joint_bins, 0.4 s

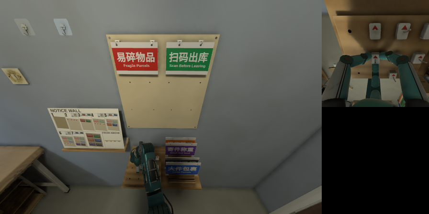R joints -102 29 87 26 -84 142, -72 476 19, 0 0 -100, 82 -58 0, 21, tips 0 -19 152, 16 9 152, -17 10 151. Torso joints 594. Base. Head 86 33. Camera 36 89 734, 6 84 -54, 100 -7 0

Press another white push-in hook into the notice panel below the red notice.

127 137 151 126 104 139 11 128 128 128 128 128 128 127 128 129 128 128 128 128 128 128
